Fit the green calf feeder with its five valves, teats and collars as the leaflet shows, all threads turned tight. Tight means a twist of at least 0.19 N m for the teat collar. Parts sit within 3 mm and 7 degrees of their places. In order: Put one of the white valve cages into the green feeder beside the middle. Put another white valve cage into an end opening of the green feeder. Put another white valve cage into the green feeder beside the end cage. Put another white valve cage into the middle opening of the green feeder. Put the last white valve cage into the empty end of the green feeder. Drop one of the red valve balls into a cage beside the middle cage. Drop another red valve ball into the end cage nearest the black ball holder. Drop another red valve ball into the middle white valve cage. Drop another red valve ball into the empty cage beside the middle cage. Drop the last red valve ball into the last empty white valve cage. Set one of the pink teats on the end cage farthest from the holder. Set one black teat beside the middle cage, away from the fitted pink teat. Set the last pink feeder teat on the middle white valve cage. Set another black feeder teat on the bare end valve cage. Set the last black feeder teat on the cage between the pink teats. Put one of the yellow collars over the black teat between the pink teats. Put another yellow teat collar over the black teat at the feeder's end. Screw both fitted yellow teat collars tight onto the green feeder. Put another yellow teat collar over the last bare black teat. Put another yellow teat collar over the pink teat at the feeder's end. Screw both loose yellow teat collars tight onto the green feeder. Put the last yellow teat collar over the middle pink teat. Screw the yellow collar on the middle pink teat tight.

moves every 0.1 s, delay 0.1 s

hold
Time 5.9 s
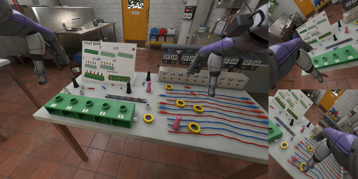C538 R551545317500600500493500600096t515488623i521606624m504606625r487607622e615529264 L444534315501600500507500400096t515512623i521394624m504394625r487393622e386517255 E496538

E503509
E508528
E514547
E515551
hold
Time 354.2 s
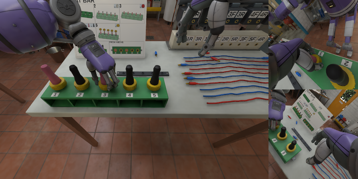C550 R537533315500600500462500592059t515510624i524584625m506584625r490540566e605530276 L473570315501600500419501559040t532480623i524426625m505424625r490457556e403524282 E500550

L501500501500501501500t495505501i499496500m500496500
Lt491512501i500490500m500490500r500502504
Lt486513500i500491500m501492500r500501505
Lt488508500r500501505
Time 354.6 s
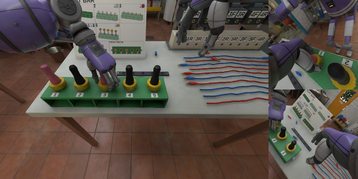C550 R537533315500600500462500592059t515510624i524584625m506584625r490540566e605530275 L473570315501600500419501559052t527487624i523420625m505419625r490457557e404524282 E500550

Lt493501500r500501505
Lt498500500i500497500m500498500r500501504
Lt499503500i500495500m500495500r500501504
Lr500501502
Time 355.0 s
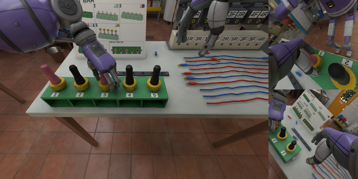C550 R537533315500600500462500592059t515510624i524584625m506584625r490540566e605530275 L473570315500600500420500560065t516494624i523414625m506414625r490459564e404524282 E500550

hold
hold
hold
L500489500
L500477500e501488500
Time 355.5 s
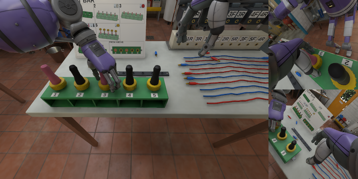C550 R537533315500600500462500592059t515510624i524584625m506584625r490540566e605530275 L473570315500600500420500560072t515497624i523410625m506409625r490460566e404524282 E500550

L500464500e502482500
L500456500e504477500
L499454500500497500500
L497455500500493500500
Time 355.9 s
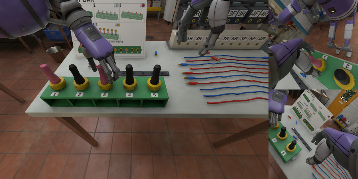C550 R537533315500600500462500592059t515510624i524584625m506584625r490540566e605529276 L473556315500600500420500560072t515497624i523410625m506409625r490460566e405517282 E500550

L492467498500486500500
L489478498500479500500
L487487497500475500500e478492478
L486491498500474500500
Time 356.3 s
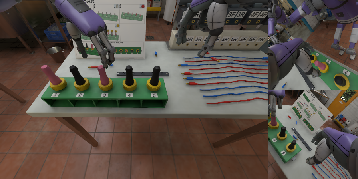C550 R537534315500600500462500592059t515510624i524584625m506584625r490540566e605530275 L470542314500600500410500544072t515497624i523410625m506409625r490460566e401512278 E500550

L486493498500474500500
L486493497500473500500
L486494497500473500500
L486494497500473500500
